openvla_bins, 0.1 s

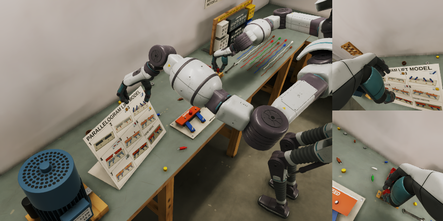R 339 -269 1734, 0 75 67, -76 -44 48, 9, tips 21 43 153, 34 73 155, 9 71 154. L -128 -53 1168, 0 75 66, 100 -1 1, 64, tips 21 -16 153, 34 -100 155, 9 -101 154. Base. Camera 1085, 0 -74 -67

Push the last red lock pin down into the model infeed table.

122 141 113 128 128 128 0 128 129 128 128 128 128 128 128 128 128 128 128 128 128 128 138 128 128 128 128 128 128 128 128 128 128 128 128
